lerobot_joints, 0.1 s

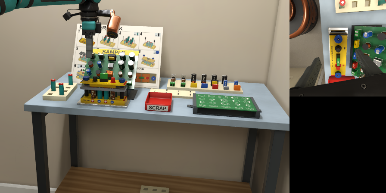R joints 21 -6 96 1 90 57, 564 -191 1054, 0 1 -100, 98 21 1, 75. Camera -696 -525 1312, 94 9 -32, 10 -99 3
{"j1.pos": 21.1, "j2.pos": -5.5, "j3.pos": 95.7, "j4.pos": 0.7, "j5.pos": 89.7, "j6.pos": 56.8, "grip.pos": 68}

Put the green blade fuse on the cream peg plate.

{"j1.pos": 25.7, "j2.pos": -4.8, "j3.pos": 95.6, "j4.pos": 0.0, "j5.pos": 89.1, "j6.pos": 62.1, "grip.pos": 68}
